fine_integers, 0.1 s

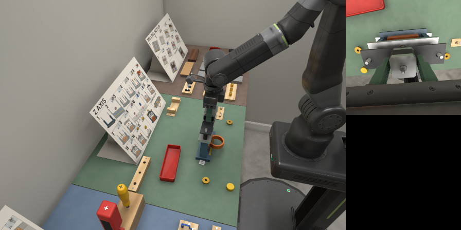R 442 35 194, 0 0 -100, 0 -100 0, 50. Base. Camera 388 728 811, 21 -71 -67, -96 -27 -2
44209,3498,19428,31409,-75,6,4989,0,0,0

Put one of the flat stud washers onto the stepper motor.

44249,3473,20961,31406,61,-12,4989,8,11,0
